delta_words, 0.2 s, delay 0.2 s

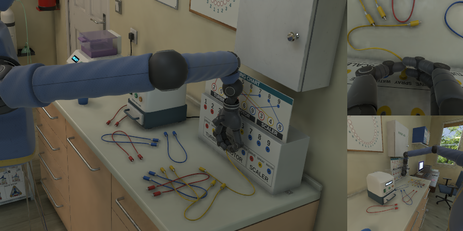R 262 924 1634, 4 100 3, -55 0 83, 0, tips 0 -12 159, 15 3 158, -15 12 161. Base. Camera 1909, 2 44 90, 100 -5 0

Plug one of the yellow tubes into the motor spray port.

R right 9 up 1 away 6 tipaway 0t500514490i500494496m500484492 B500500500
